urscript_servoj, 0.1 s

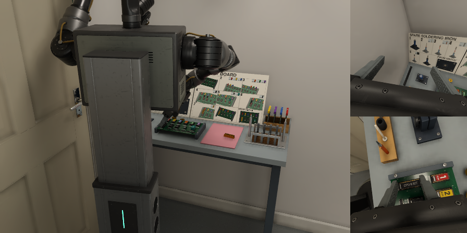R joints 77 12 -121 85 -25 -5 -101, 514 9 47, 9 50 -86, 98 -17 0, 50. L joints 145 -2 -125 121 -73 -5 -166, 550 139 499, 74 31 -60, 6 -91 -41, 110. Torso joints 840. Base. Camera -1029 -364 749, 90 18 -39, 19 -98 -1
servoj([1.3508, 0.2138, -2.1191, 1.4816, -0.4319, -0.0808, -1.7552]) # right
rq_move(138) # right
servoj([2.5341, -0.0398, -2.1872, 2.1058, -1.2696, -0.0791, -2.9043]) # left
rq_move(0) # left
set_torso([0.840])
set_base([0.000, 0.000, 0.0000])

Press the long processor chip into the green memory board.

servoj([1.3562, 0.2132, -2.1171, 1.4905, -0.4438, -0.0848, -1.7465]) # right
rq_move(161) # right
servoj([2.5371, -0.0389, -2.1855, 2.1047, -1.2700, -0.0761, -2.9065]) # left
set_base([0.000, 0.000, 0.0004])
